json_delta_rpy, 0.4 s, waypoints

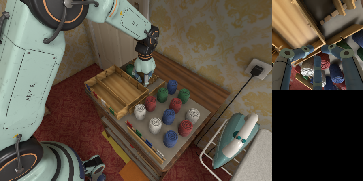R 481 125 139, -1 0 -100, 58 -81 -1, 20, tips 0 -18 146, 16 9 146, -16 9 146. Base. Camera 169 -284 684, 35 54 -77, 83 -56 -1

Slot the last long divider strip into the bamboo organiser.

{"arm": {"position": {"x": 51.0, "y": -30.4, "z": -14.2}, "rotation": {"roll": -0.2, "pitch": -0.5, "yaw": -23.6}, "thumb": {"thumb_x": 0.0, "thumb_y": -0.1, "thumb_z": 0.0}, "index": {"index_x": 0.1, "index_y": 0.1, "index_z": 0.0}, "middle": {"middle_x": -0.1, "middle_y": 0.0, "middle_z": 0.0}}}
